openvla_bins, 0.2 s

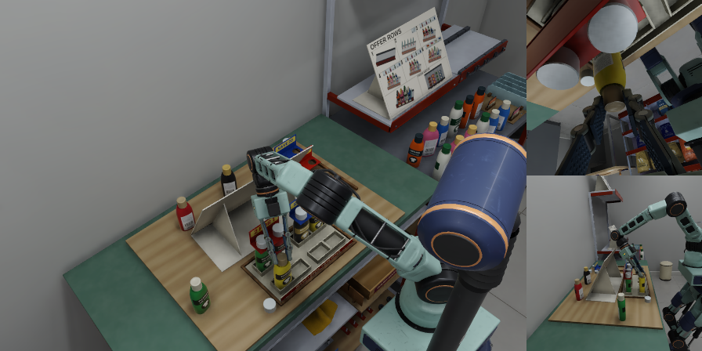R 51 226 1309, 20 96 17, 96 -23 14, 29. Base. Camera 1239, -6 -71 -70

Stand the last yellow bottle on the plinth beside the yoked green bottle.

128 129 129 128 128 128 0 128 128 128
